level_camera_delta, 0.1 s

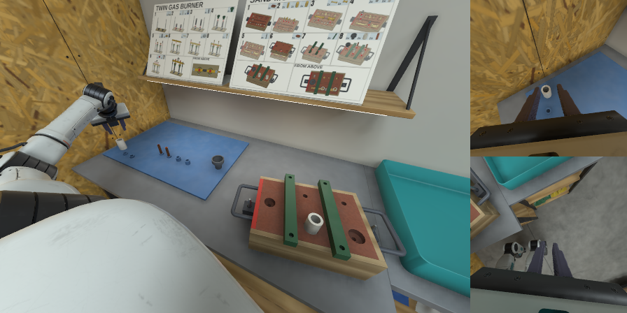R 396 280 -112, 0 100 1, 51 1 -86, 20. L -550 347 655, -43 74 52, 77 0 64, 44. Base. Head 45 38. Camera 478, 0 61 79, 100 0 0

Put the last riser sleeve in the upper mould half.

R500500500500500500500 L472517516502489502500 B500500500
